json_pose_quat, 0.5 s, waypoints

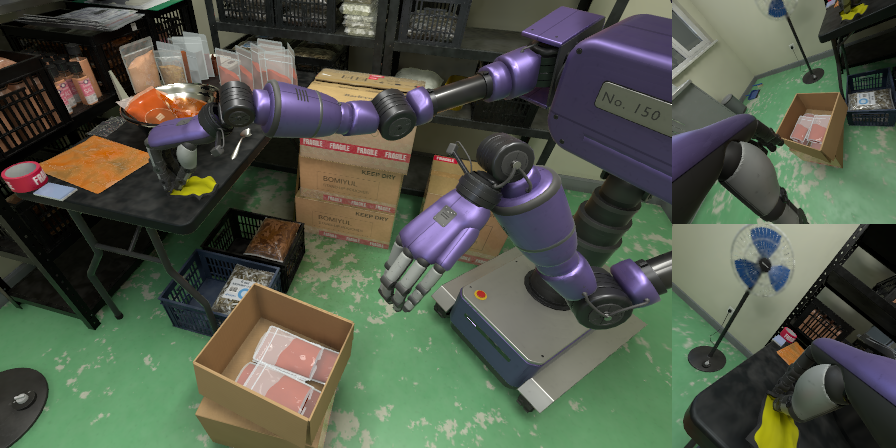R 1191 -671 771, 21 -17 -96, 78 -57 27, 0, tips 25 72 218, 39 93 221, 7 92 220, -22 88 213, -48 92 192. L 737 -79 726, -12 0 -99, -99 0 12, 168, tips 26 19 216, 37 -182 218, 7 -183 219, -22 -184 213, -49 -181 180. Camera 1219 294 1402, -39 -63 -68, -86 50 3
{"right": {"position": [1.191, -0.671, 0.771], "rotation": [0.122, 0.885, 0.446, 0.055], "gripper": 0.000, "thumb": [0.025, 0.072, 0.218], "index": [0.039, 0.093, 0.221], "middle": [0.007, 0.092, 0.220], "ring": [-0.022, 0.088, 0.213], "little": [-0.048, 0.092, 0.192]}, "left": {"position": [0.737, -0.079, 0.726], "rotation": [0.041, 0.706, -0.706, -0.040], "gripper": 0.168, "thumb": [0.026, 0.019, 0.216], "index": [0.037, -0.182, 0.218], "middle": [0.007, -0.183, 0.219], "ring": [-0.022, -0.184, 0.213], "little": [-0.049, -0.181, 0.180]}}

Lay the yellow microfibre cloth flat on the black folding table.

{"right": {"position": [1.203, -0.674, 0.768], "rotation": [0.120, 0.863, 0.486, 0.070], "thumb": [0.028, 0.098, 0.209], "index": [0.036, 0.075, 0.215], "middle": [0.007, 0.085, 0.217], "ring": [-0.022, 0.089, 0.213]}, "left": {"rotation": [0.042, 0.706, -0.706, -0.041]}}
